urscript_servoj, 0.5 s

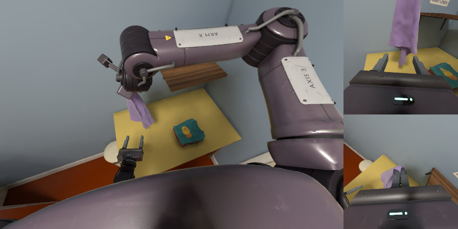R joints 105 14 -91 108 -70 -31 121, 520 101 512, 69 32 -65, 68 -58 44, 2. L joints -39 23 -26 115 25 8 8, 398 145 242, 97 -16 -17, -16 -99 1, 69. Torso joints 943. Base. Camera 123 -11 842, 54 -10 -83, -18 -98 0
servoj([1.8383, 0.2404, -1.5862, 1.8801, -1.2156, -0.5453, 2.1155]) # right
rq_move(251) # right
servoj([-0.6890, 0.4022, -0.4531, 2.0102, 0.4336, 0.1399, 0.1430]) # left
rq_move(95) # left
set_torso([0.943])
set_base([0.000, 0.000, 0.0000])

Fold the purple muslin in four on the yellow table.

servoj([1.8930, 0.2152, -1.6452, 1.8972, -1.2084, -0.5748, 1.8554]) # right
rq_move(255) # right
set_base([0.000, 0.000, 0.0001])
